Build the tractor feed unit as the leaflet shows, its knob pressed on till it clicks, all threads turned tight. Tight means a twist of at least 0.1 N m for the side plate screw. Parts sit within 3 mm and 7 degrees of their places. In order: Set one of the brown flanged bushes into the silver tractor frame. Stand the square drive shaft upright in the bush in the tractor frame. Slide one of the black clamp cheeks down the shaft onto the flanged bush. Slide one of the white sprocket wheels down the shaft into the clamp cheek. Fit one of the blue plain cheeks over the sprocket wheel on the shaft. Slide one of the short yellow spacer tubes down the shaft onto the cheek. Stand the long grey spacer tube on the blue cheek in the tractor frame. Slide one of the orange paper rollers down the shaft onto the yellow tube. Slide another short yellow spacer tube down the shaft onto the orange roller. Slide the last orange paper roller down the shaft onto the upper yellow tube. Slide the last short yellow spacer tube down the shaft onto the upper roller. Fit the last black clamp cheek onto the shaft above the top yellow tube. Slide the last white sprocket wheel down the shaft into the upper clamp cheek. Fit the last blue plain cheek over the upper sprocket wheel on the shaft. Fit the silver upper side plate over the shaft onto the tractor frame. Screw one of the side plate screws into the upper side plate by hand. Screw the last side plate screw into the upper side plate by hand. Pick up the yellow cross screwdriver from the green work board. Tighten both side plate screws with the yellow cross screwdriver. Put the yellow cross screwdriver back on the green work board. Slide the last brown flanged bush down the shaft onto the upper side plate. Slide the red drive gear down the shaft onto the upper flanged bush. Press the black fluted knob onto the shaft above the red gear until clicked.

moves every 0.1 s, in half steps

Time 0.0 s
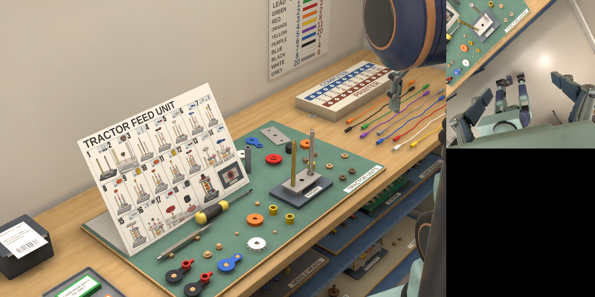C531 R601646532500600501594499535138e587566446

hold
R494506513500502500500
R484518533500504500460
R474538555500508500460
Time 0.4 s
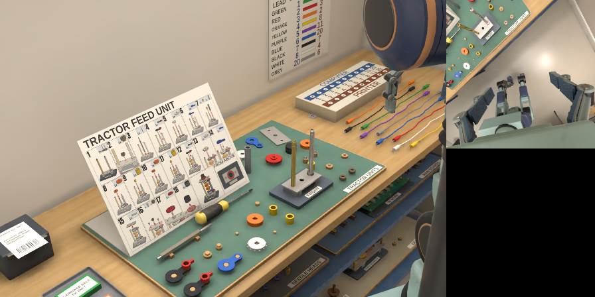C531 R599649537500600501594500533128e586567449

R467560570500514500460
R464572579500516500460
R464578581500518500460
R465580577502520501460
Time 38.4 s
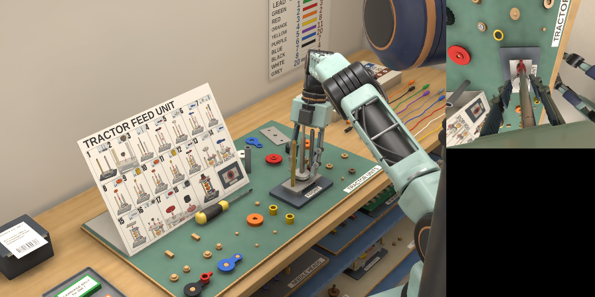C531 R545716582487597478586500449050e557628512

hold
hold
hold
hold
R500474500
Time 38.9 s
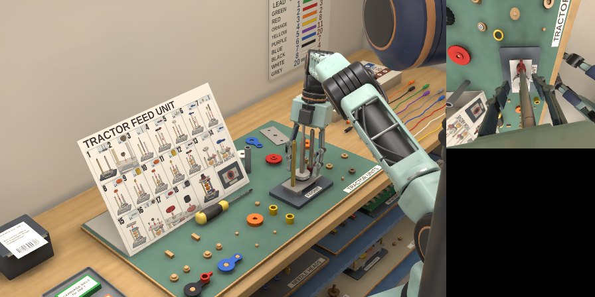C531 R545716582487597477586500449059e557628512

R500444500
R502414501
R502400501
R500398500
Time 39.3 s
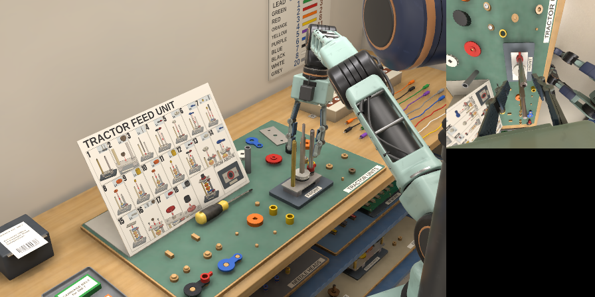C531 R545696582487597478586500449059e558621510

R499408498498500499476
R495440490
R485474479501502498500
R467498455503504497500e450444450
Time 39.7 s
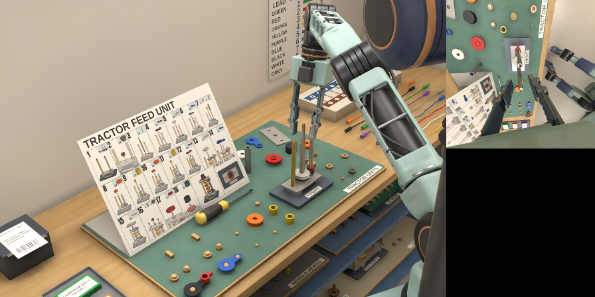C531 R543685579487597479586500448036e559615508

R451514432505504497500
R444526415506506495500
R443532410506508493500
R442536408508510494500
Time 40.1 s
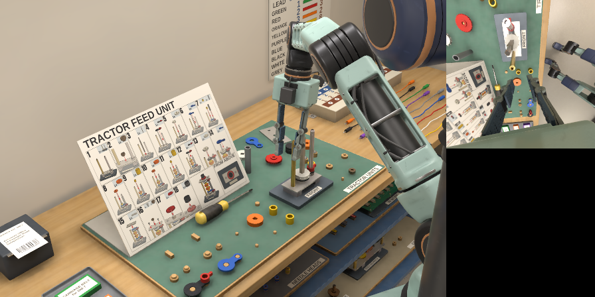C531 R531691561489598484583500444035e546600490

R440538407508510494500
R443538408507510492500
R444540413507510492500e460476424
R444542413508510494500
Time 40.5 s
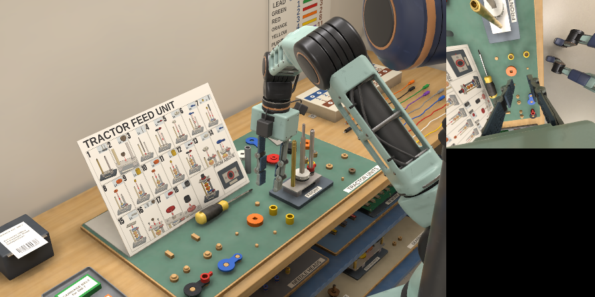C531 R518700541493599491578500437035e538591472

R442546412509510492500
R444548415507510492500
R444550413506508493500
R448554416506508495500
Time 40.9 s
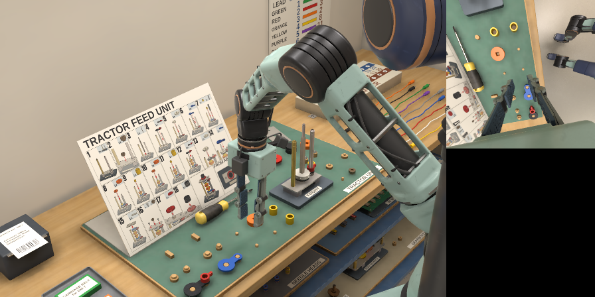C531 R506711522497600498573500432035e531589458

R451554425506508495500
R464552446504506495500
R480542469
R493524488
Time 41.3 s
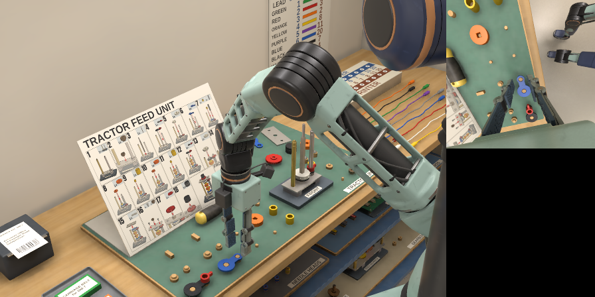C531 R499721512500600500571500430035e524593450

hold
hold
hold
R496512499
R496524499
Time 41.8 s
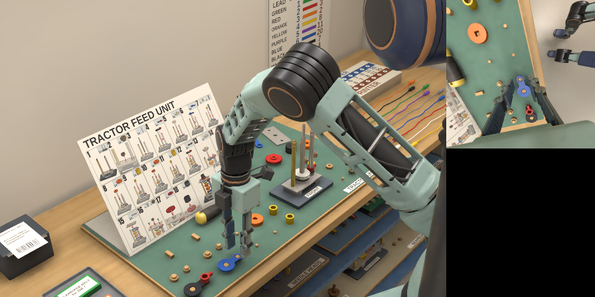C531 R499722511500600500571500430035e523594451

R498524501
R499516502e489512501
R500508500
hold
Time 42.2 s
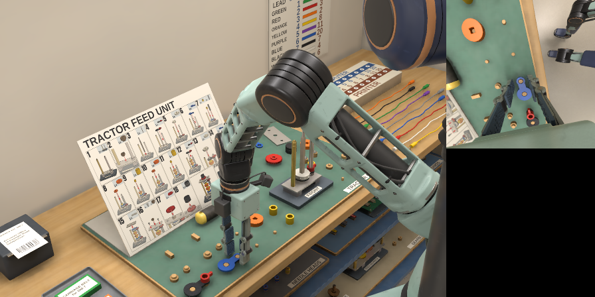C531 R498726512500600500571500430035e521596452

R502500501
R502500501500500500464
R500500500
hold
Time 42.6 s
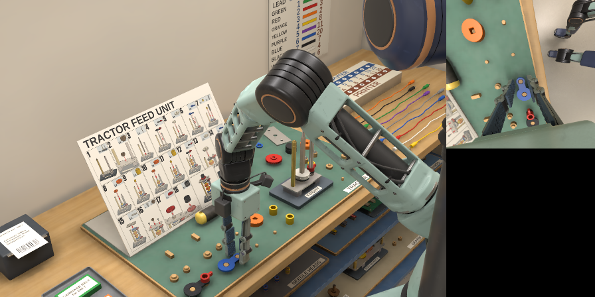C531 R498726512500600500571500430027e521596452

hold
hold
hold
hold
hold
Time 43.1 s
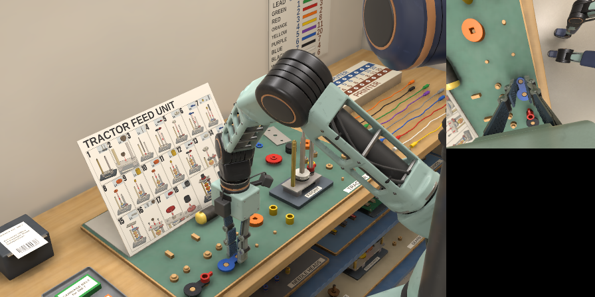C531 R498726512500600500571500430021e521596452

R501474502
R505444506
R515422521
R527414541
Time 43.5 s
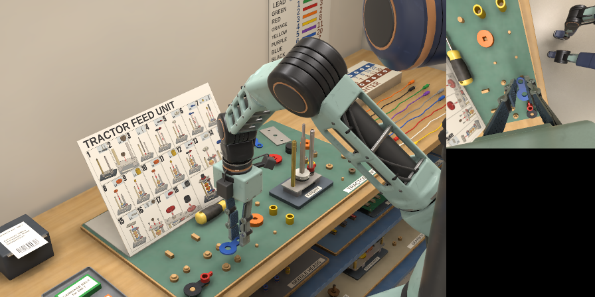C531 R500713515499600500571501430021e526591450

R541418560
R548424570
R552432578
R556438581
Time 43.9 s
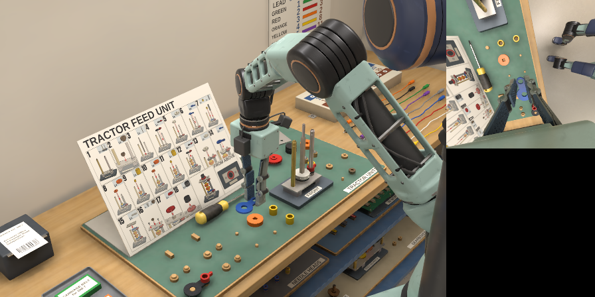C531 R511697531500600500571500430021e533586455

R557444583e516502538
R559446584
R558450586
R562454589
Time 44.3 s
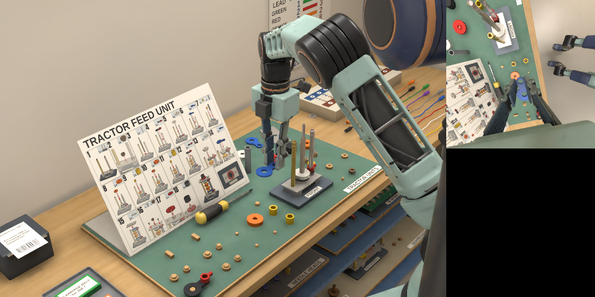C531 R524685549500600499571500430021e537588465

R563456591502500501500
R563460591
R561464591
R562468593
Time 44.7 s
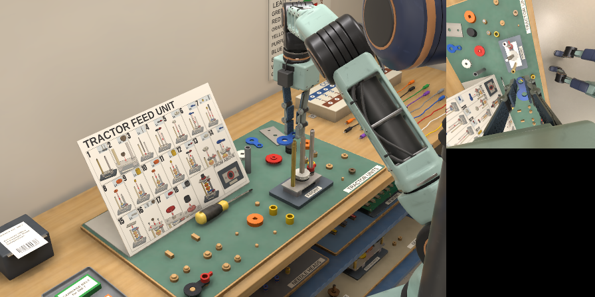C531 R538676569500600500571500430021e543593480

R563476591
R559484584
R544500563
R527514541
